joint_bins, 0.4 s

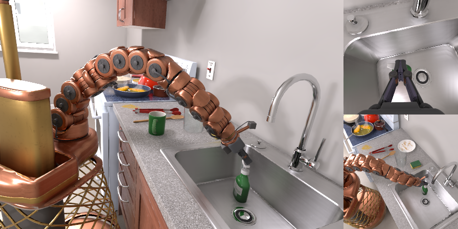R joints 85 17 3 17 45 9 111, 185 -768 916, 38 -57 -73, -83 -56 0, 0. Torso joints 556. Camera -642 -755 1339, 88 34 -33, 39 -92 9

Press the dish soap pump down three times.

124 129 132 128 130 127 121 0 128
